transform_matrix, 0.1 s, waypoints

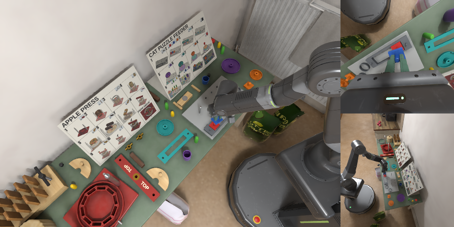R 430 299 121, 0 0 -100, 5 100 0, 13. Base. Camera 90 665 1068, 43 -16 -89, -40 -91 -3
matrix: -0.999 0.051 -0.001 0.430 0.051 0.999 -0.001 0.299 0.001 -0.001 -1.000 0.121; gripper: 0.013
base: 0.000 0.000 0.000

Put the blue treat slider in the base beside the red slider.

matrix: -0.997 -0.083 -0.001 0.449 -0.083 0.997 0.000 0.254 0.001 0.000 -1.000 0.077; gripper: 0.000
